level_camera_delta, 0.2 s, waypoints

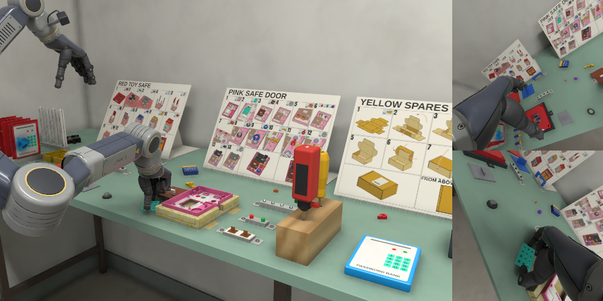R -205 423 990, 0 100 -1, 2 1 100, 32, tips 15 15 111, 15 79 112, 6 45 66, -10 42 58, -22 41 53. L -433 111 1157, 0 100 0, -52 0 -86, 96, tips 15 12 123, 21 -106 124, 4 -106 125, -13 -107 122, -28 -104 102. Base. Camera 428, 0 27 96, 100 1 0

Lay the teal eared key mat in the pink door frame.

R500498499500500500485t500503500i500497499m500500499r500500500l501499501 L500500500500500500500
